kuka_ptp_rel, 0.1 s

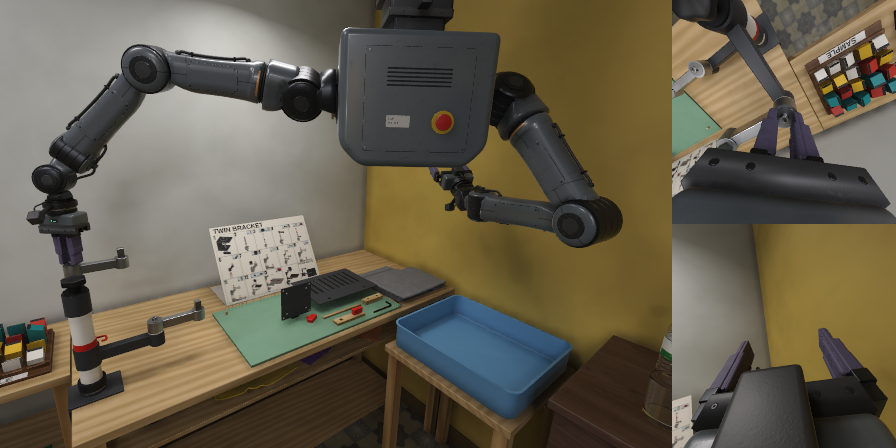R joints -44 20 -10 138 19 20 3, 376 -237 1286, 92 8 39, 6 -100 6, 94. L joints 28 103 -108 61 -13 41 71, 13 842 1061, 0 -1 -100, 10 99 -1, 21. Torso joints 717. Base. Camera -833 189 1394, 96 -3 -26, -3 -100 2

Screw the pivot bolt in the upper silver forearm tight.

L: PTP_REL {A1 3.10, A2 -0.01, A3 -1.10, A4 -0.57, A5 -2.72, A6 -0.19, A7 9.06}
